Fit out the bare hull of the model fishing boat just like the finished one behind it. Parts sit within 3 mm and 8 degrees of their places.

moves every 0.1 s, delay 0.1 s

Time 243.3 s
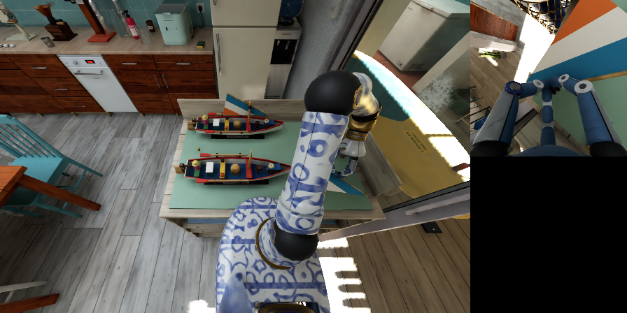C557 R603641320494586449506551586004t500494642i510505645m488504644e546549313 E500557

R493470518521499500500i488494493m512496493
R492477521517499500500
R492486520512499501500t500502499
R494493518508499501500i487496493
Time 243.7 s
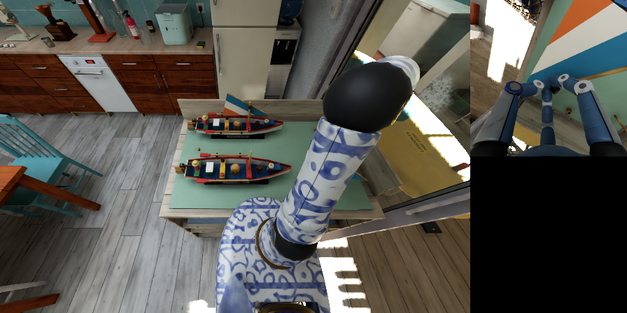C557 R601628328494597478505523597003t500495642i511503644m488503644e544538295 E500557

R497497511504500500500i487497493
hold
R500500500501500500500
hold
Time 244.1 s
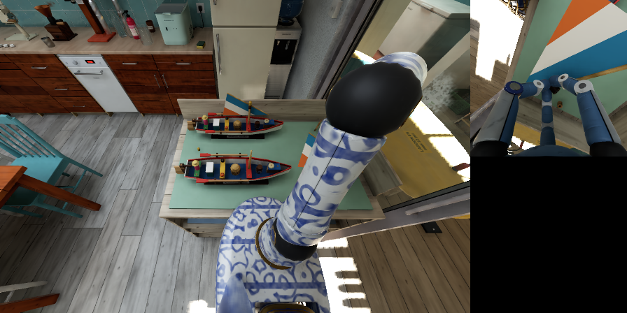C557 R599626333494599485504516599003t500495642i510503644m488503644e544537293 E500557

hold
hold
B499503500
Ri487498493 B498509500
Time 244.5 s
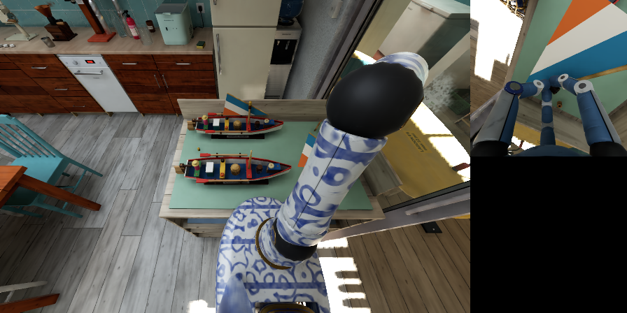C557 R599627333494599485504515599003t500495642i510503644m488503644e544537293 E500557

Rm512497494 B496516500
Ri486498493 B495522500
B493527500
Rm513498494 B492532500
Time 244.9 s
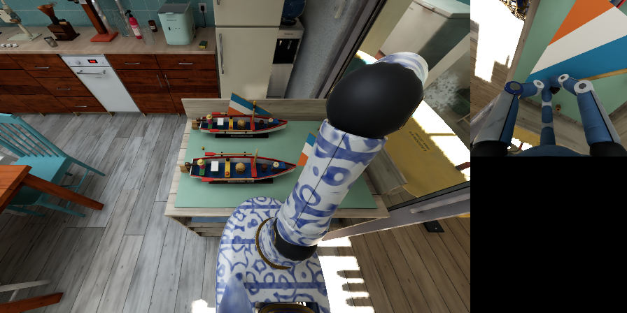C557 R599627333494599485504515599003t500495642i510504644m488503644e545537293 E500557

B491537500
B490542500
B489545500
B489546500
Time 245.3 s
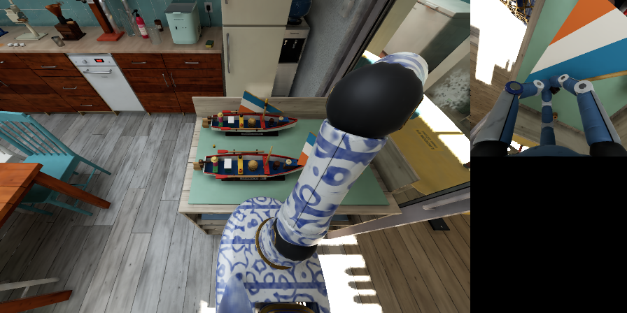C557 R599627333494599485504515599003t500495642i510504644m488503644e546537293 E500557

B489547500
B489548499
B488548499
B488547500
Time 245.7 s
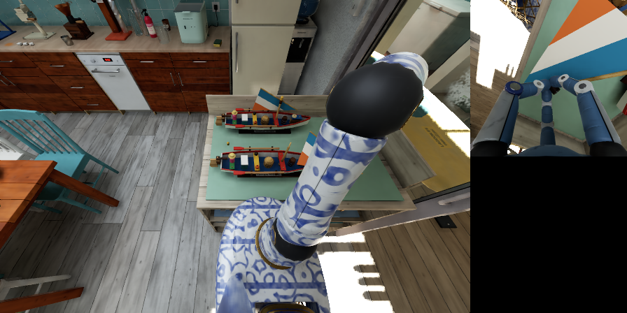C557 R599627333494599485504515599003t500495642i510504644m488503644e547537293 E500557

B489545500
Rm514498493 B490541500
B491537500
B492533500
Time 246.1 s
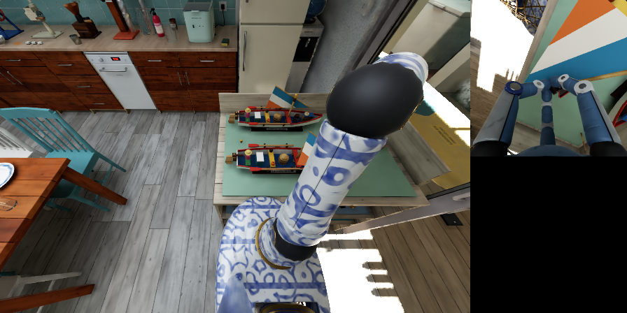C557 R599627333494599485504515599003t500495642i510504644m488503644e546537293 E500557

B494528500
B495522500
B496516500
B497509500
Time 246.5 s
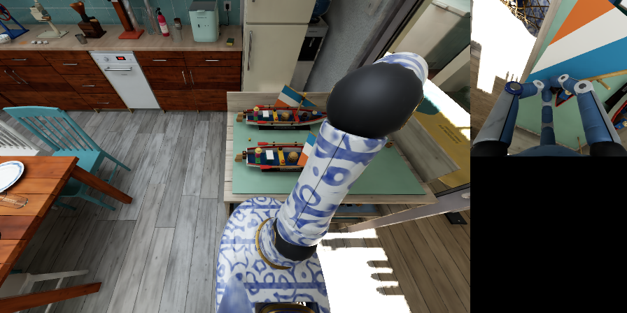C557 R599627333494599485504515599003t500495642i510504644m488503644e545537293 E500557

hold
hold
Rm514499493
hold
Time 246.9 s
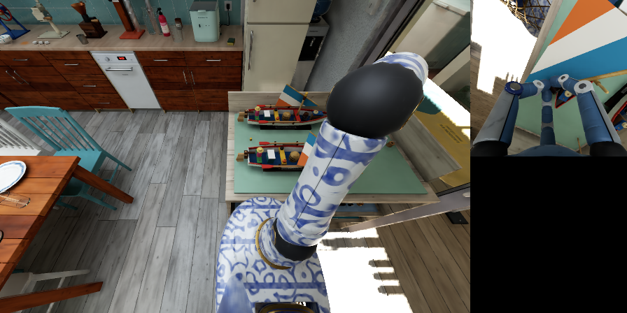C557 R599627333494599485504515599003t500495642i510504644m488503644e544537293 E500557

hold
hold
R499491502502500500500i485498492m514498493
R498481505504500500500
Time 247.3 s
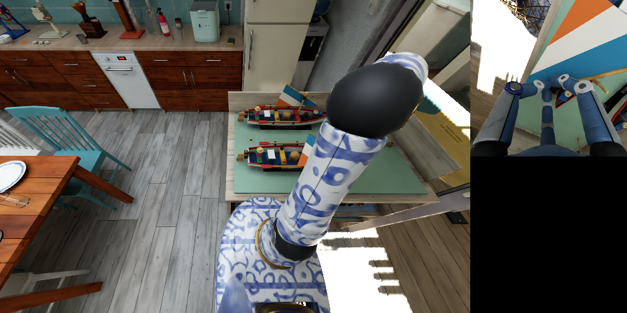C557 R599626333494599486504515599003t500495642i510504644m488503644e544537293 E500557

R496474509510499500500
R494470513517499500500
R493470515521499499500t500501499
R493472517523499499500t500501500
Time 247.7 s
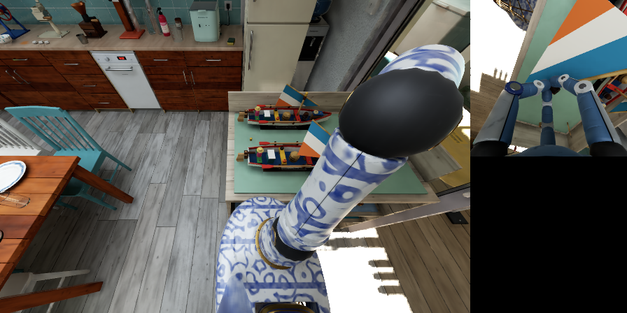C557 R597615339495600504503496600003t500495641i510504644m488503644e543534283 E500557

R493474519524498499500
R493477518524498499500
R493482518523499499500
R493488519521499499500
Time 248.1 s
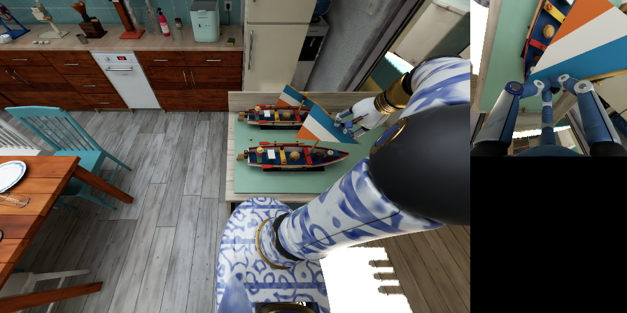C557 R594604347496593537500463593003t500495642i510504644m488503644e543531266 E500557

R492498521519499499500
R492509520518499499500
R494524516517499499500
R496536511516499499500
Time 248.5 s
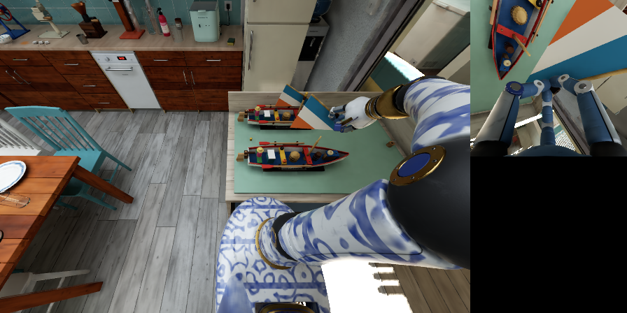C557 R591605357496579561498439579003t500495642i510504644m488504644e544531258 E500557

R498543506510500499500
R500543503
R500534502
R500523501t500500499
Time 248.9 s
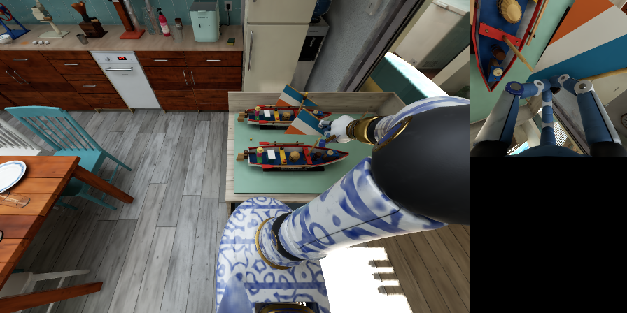C557 R590622359497572569497430572003t500495642i510504644m488504644e544531266 E500557

R501512499
hold
Rt500502499
Ri488495493m512496493
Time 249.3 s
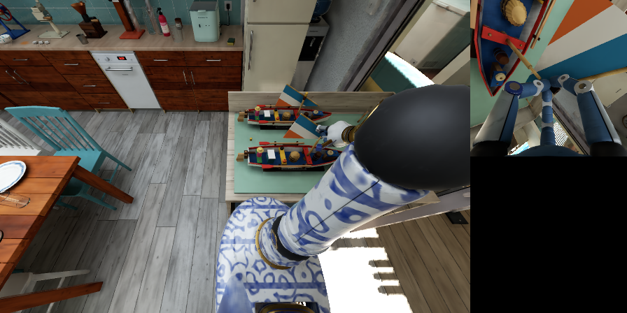C557 R590626359497572569497431572003t500495641i510504644m488503644e543532273 E500557

hold
hold
R499500499501499499500m512497494
R500501497502499499500i487497493
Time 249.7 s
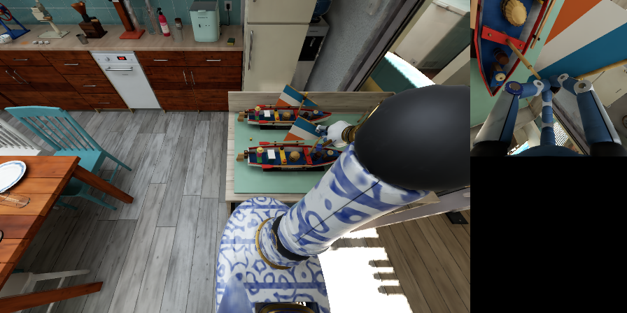C557 R590626359497572569497431572003t500495641i511503644m488503644e543532273 E500557

R500502495502498499500
R501503495502498498500
R501503495502498498500m512496494
R501502495502498498500
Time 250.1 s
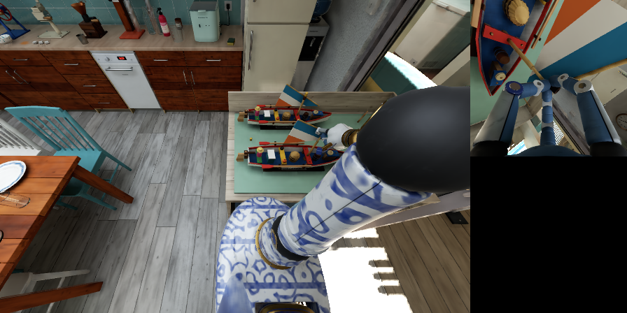C557 R590627357497570572494428570003t500495641i511503644m488503644e543532272 E500557

R500502496502498499500
R500502497
R500502499i486498493
R500502500
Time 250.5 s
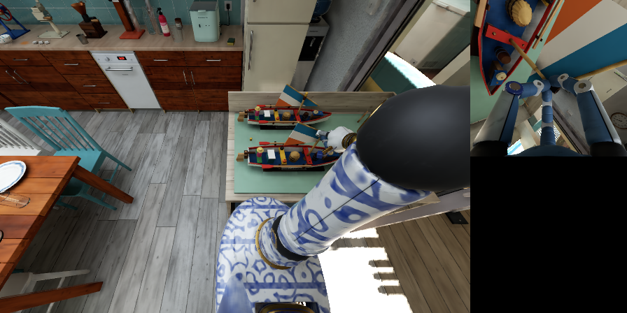C557 R590628356496568573491427568002t500495641i511503644m488503644e543532273 E500557

R500503500
R500503500
R500503500
R500503500
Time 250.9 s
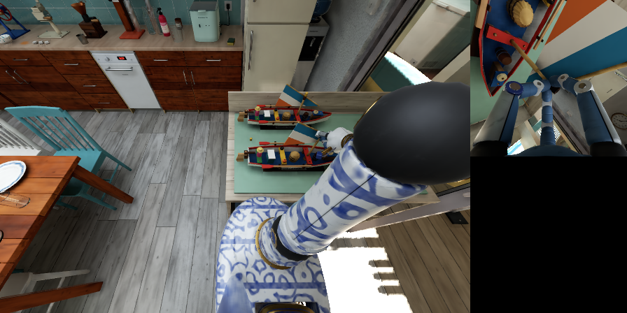C557 R590630356496568573491427568003t500495641i510503644m488503644e543532274 E500557

R500503500
R500504500500500499500
R500504500
R500504500
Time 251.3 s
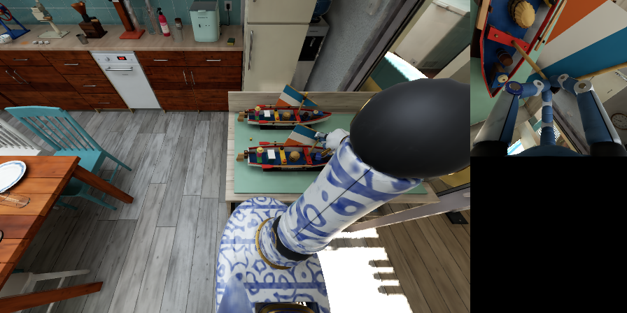C557 R590631356496568573491427568003t500495641i510503644m488503644e543532276 E500557

R499505501
R499505501499500499500
R499505501499500498500
R498505501499500498500i486498493
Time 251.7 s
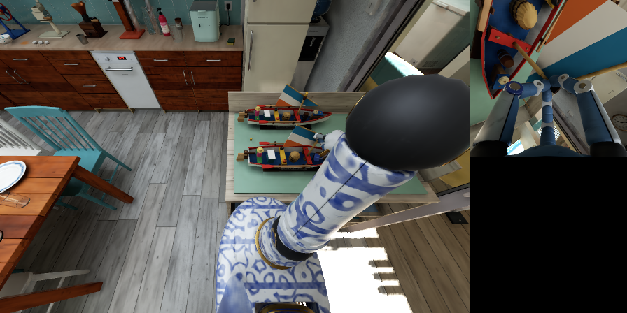C557 R590633356497569572490428569003t500495641i510503644m488503644e543533278 E500557

R498505502499500498500
R499505501499500498500
R499505501499501499500
R499505501499501499500
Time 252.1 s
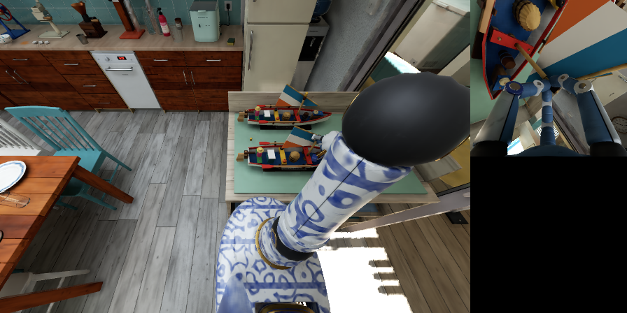C557 R589636356499570571488429570003t500495641i510503644m488503644e543533280 E500557

R499505502499500498500
R499504502499500498500
R499505501499500498500
R499504501499500499500i486498493
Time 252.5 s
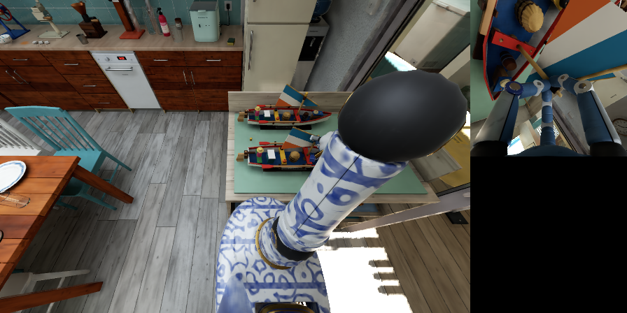C557 R589638357501571570487431571002t500495641i510503644m488503644e542533281 E500557

Rm512496493
R500500500500500500500
Rm513497493
hold
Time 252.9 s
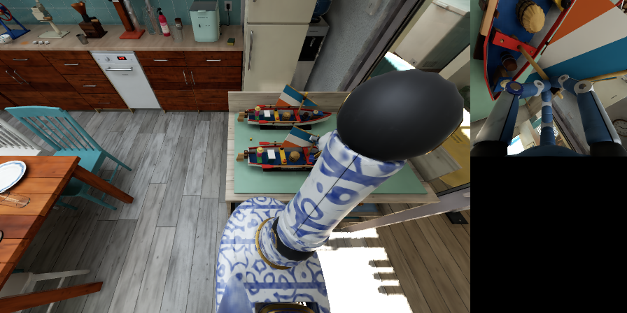C557 R589638357502571570486431571002t500496641i510504644m488502644e542534282 E500557

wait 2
Rm514498493
Ri490497495m510498495
Rt500501500i497499498m504499498
R500500499t500499500i501500500m499500500
R499500498t500498500i501501500m499501500
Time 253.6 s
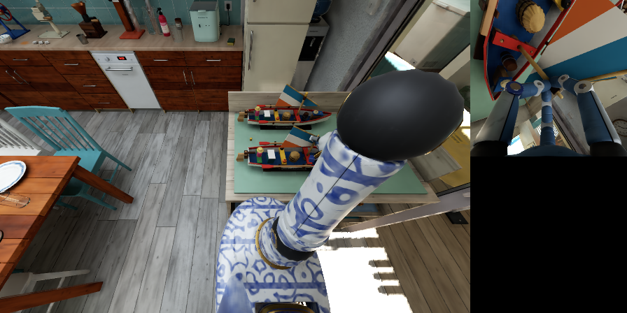C557 R589638357502571570486431571002t500496641i510504644m487503644e542534282 E500557

R499500498t500497500i501501500m498501500
Rt500497500i502501500m498502500
R500500499t500493501i505503500m495504500
Rt500490503i506504501m496505501
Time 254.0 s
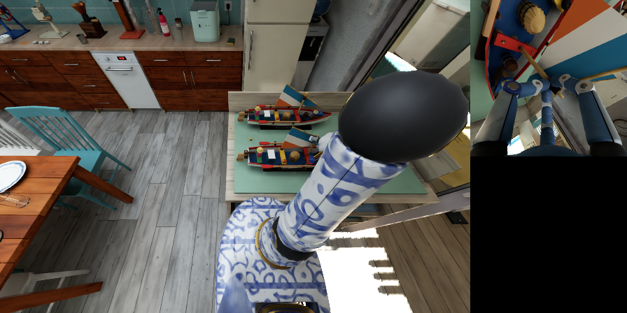C557 R589638356502571570486431571007t500493641i512505645m486504644e542533281 E500557

Rt500489504i505504502m497505502
Rt500491504i504503502m498504502
Ri502502501m499503501
hold
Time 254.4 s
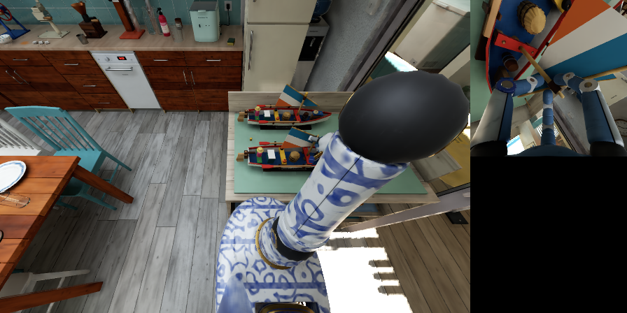C557 R589638356502571570486431571023t500481645i517509646m482509646e542533281 E500557

Ri501501500
R500498500t500498500i501501500m499501500
R500491497
R500482494
R498468495
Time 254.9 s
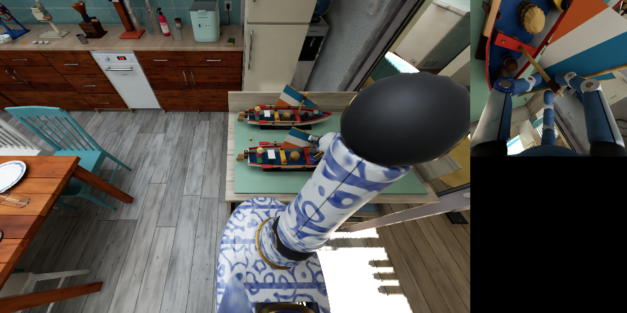C557 R589637356502571570486431571028t500478646i519511646m481511646e542533278 E500557

R497456499499499500500
R493455507495497498500
R488463516490495496500
R481480526485491493500
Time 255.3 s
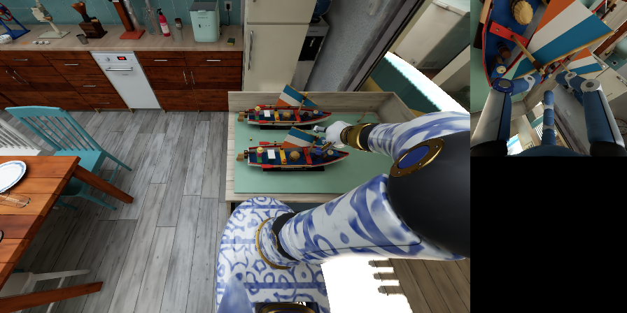C557 R587621356501573568484433572029t500477646i519511646m481511646e545531258 E500557

R476496531481487491500
R473509535478483489500
R471517536477479489500
R468523537477473490500
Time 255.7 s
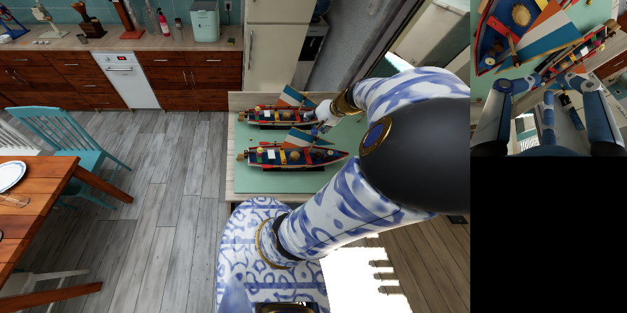C557 R577617368501588547462456582029t500477646i519511646m481511646e541532271 E500557

R464526536477468491500
R458529535480463492500
R453531534483460494500
R450531529487459496500
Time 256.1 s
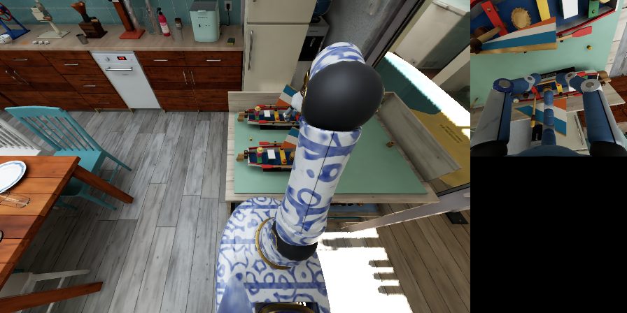C557 R561628382500599516424490564029t500477646i519511646m481511646e535540300 E500557

R447532524491459498500
R447533519495460499500
R449536516498463500500
R455543513500467501500
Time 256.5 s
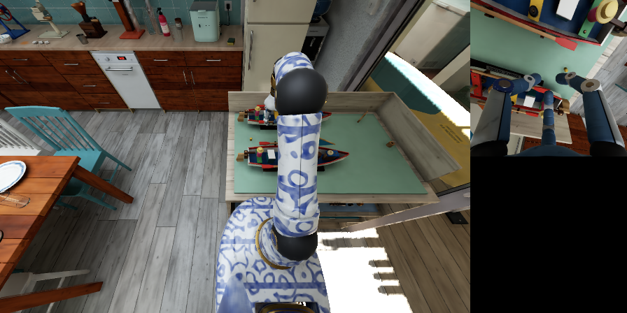C557 R539643393501600499400501509029t500477646i519511646m481511646e530552317 E500557

R464549510501472501500e487522520
R476548507501481501500
R486543504501490500500
R495532502501496500500
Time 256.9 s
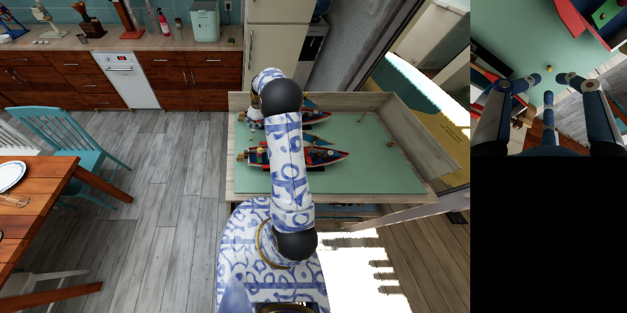C557 R523662397500600498405500468029t500477646i519511646m481511646e525561325 E500557

R498521501
R500510500
hold
hold
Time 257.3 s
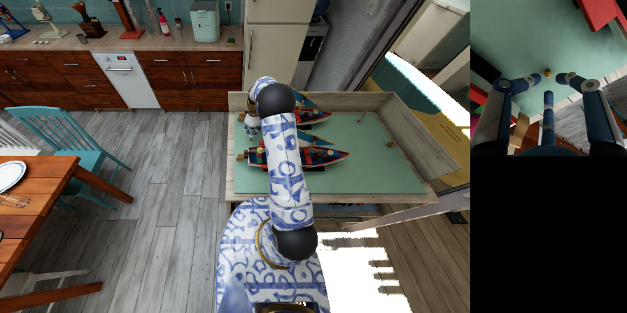C557 R522673397501600499406500465029t500477646i519511646m481511646e524566329 E500557

hold
hold
R500509500t500501500
R501519501t500503499i496498498m504498498
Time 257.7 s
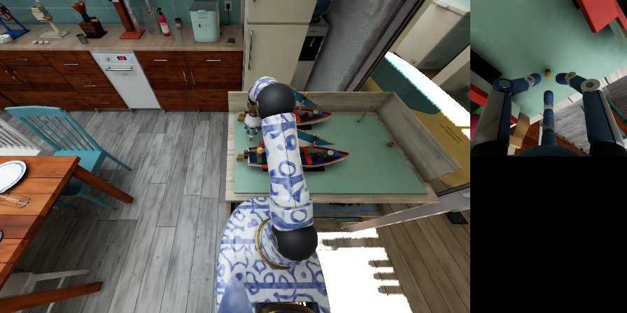C557 R522673397500600499406500465029t500477646i519511646m481511646e524566329 E500557

R501523501t500501500i498499500m501499500
R500520500501501500500i499499500m501499500
R500511499t500503499i496498499m504498499
R500504500500500500500t500499500i501500500m500501500
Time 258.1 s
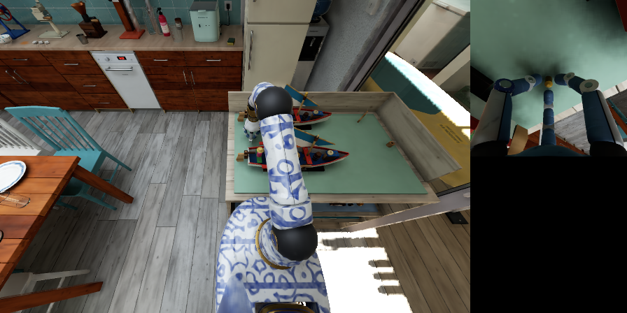C557 R522682397500600500406500466025t500479646i517510646m482510646e524570332 E500557

R501500500t500502500i496498499m503498499
Rt500500501i501501501m499500501
R500499500t500501500i499499500m501499500
Rt500500501i500500501m499500501
Rt500504501i497498501m503499501
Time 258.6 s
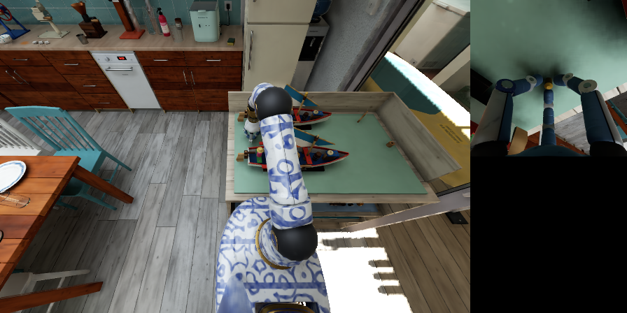C557 R522682398500600500406500466021t500480646i515509646m484509646e524571332 E500557

hold
Rt500505500i496498500m504498500
Rt500506500i495497500m505497500
Rt500506500i495497500
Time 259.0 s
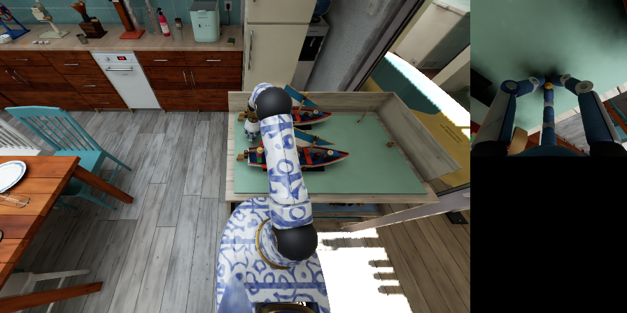C557 R522682398500600500406500466014t500485647i512507647m487508647e524571332 E500557

Rt500506500i495497500m504497500
Rt500503498i496498497m504498497
Rt500506496i492495494m508495495
Rt500509494i488493491m512493492
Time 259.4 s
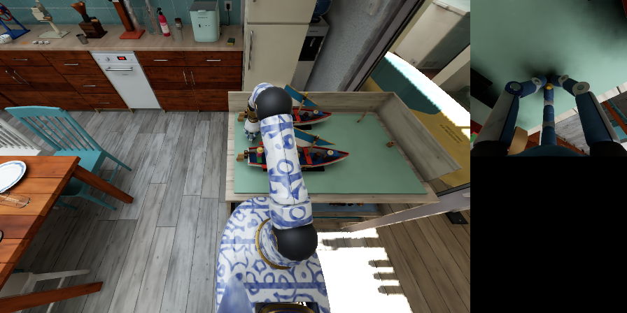C557 R522682398500600500406500466010t500487648i511506647m488507647e524571332 E500557

Ri489494493m511494493
hold
Rt500508496i490495495
Rm510494494
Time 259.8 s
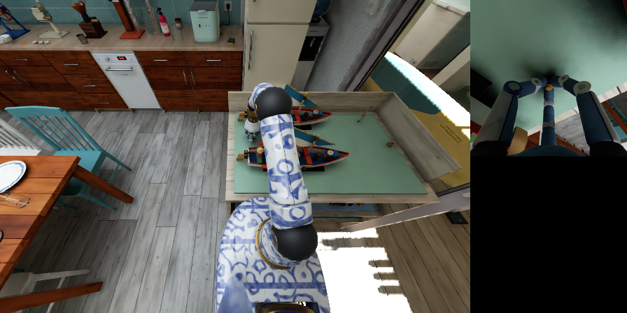C557 R522682398500600500406500466008t500488646i510505646m489507646e524571332 E500557

R500498500
R502491500
R505482500
R517470501500502500500
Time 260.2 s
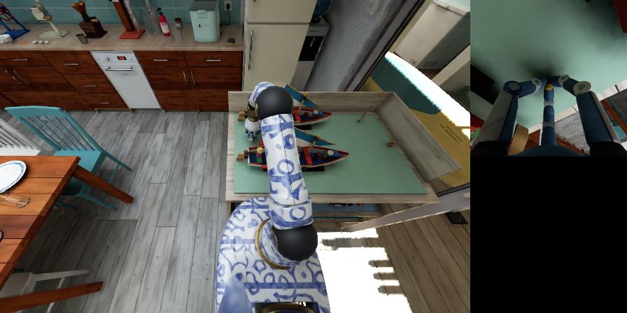C557 R522681398500600500406500465008t500488646i510505646m489507646e524570331 E500557

R530462503500504500500
R542460504500506500500e517485491
R551461505500508500500i489495494m510493495e520489493
R555462503500509500500e522491494
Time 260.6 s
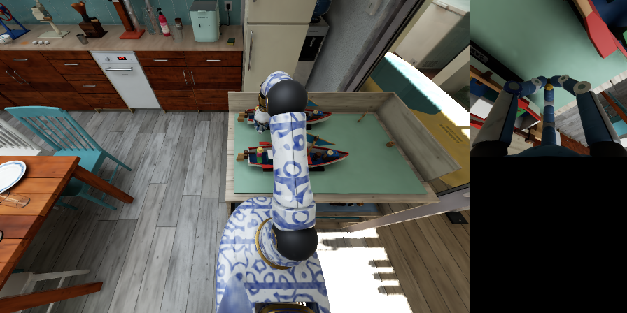C557 R536664399500600500404500472008t500488646i510505646m489507646e529563328 E500557

R556464499500510500500
R554464493499511500500
R550462486499512500500
R546462477500512500500
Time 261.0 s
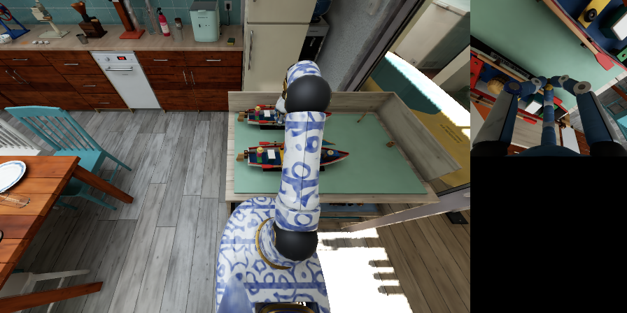C557 R560648398500600500401500487008t500488646i510506646m489507646e539559324 E500557

R541463470500511500500
R535464462500510500500
R530465455499510499500
R525467451499509499500
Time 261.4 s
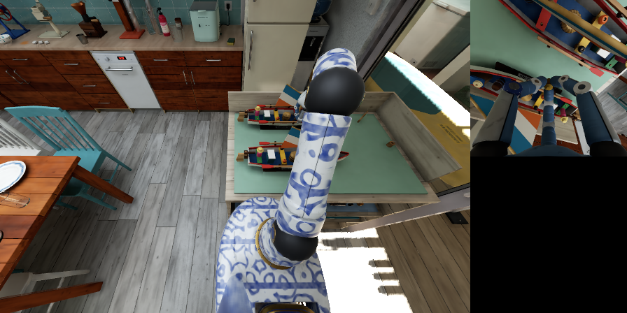C557 R577632384500600501400500504008t500488646i510506646m489507646e545549313 E500557

R523472451499508500500
R519482457499507500500
R516492464499505500500
R509504478
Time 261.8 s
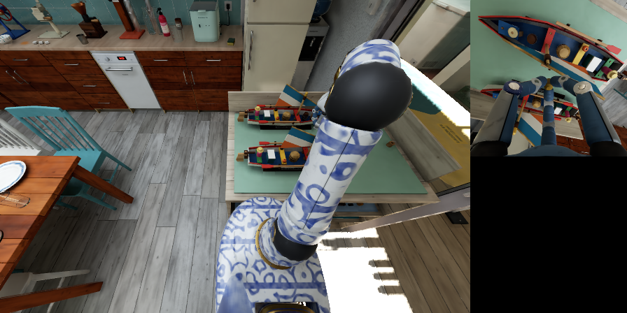C557 R586622365500600501401500515008t500488646i510506646m489507646e546539298 E500557

R504511490
R502509497
hold
R500500500
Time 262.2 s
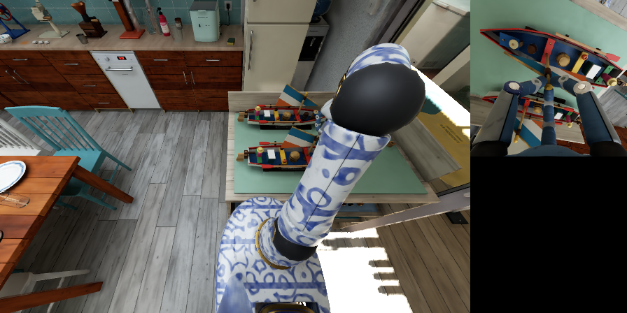C557 R588625360500600500401500516008t500488646i510506646m489507646e546538294 E500557

Ri489496494m511494494
hold
hold
hold
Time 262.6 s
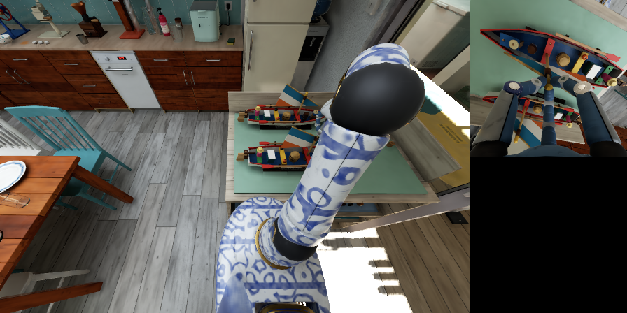C557 R588625360500600500401500516008t500488646i510506646m489507646e546538294 E500557

R500501500
R500502501
R500503501
R500504500
R500505499
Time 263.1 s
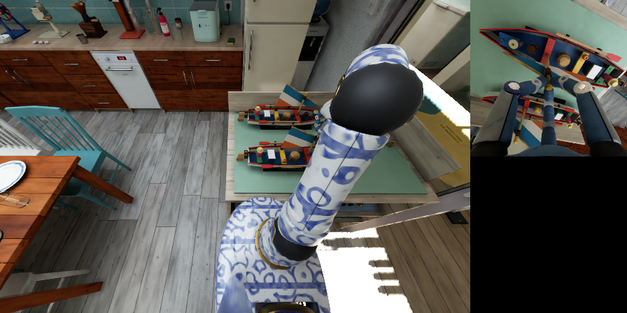C557 R588626361500600500401500516008t500488646i510506646m489507646e546538295 E500557

R500505500
R500505500
R500505500
R500505500
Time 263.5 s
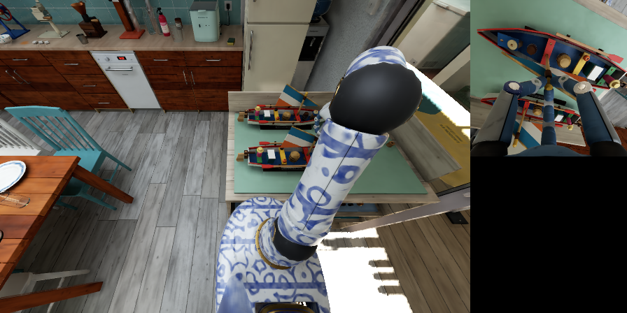C557 R588628361500600500401500516008t500488646i510506646m489507646e546539295 E500557

R500504500
R499504500
R499504500
R500503500
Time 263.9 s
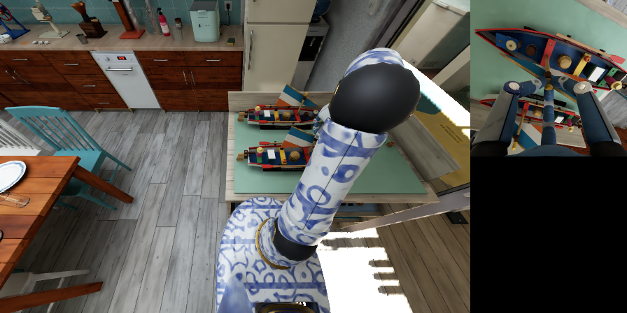C557 R588630361500600500401500516008t500488646i510506646m489507646e547539296 E500557

hold
hold
hold
Rt500505497i492497496m509495495
Rt500502499i497499499m503498499
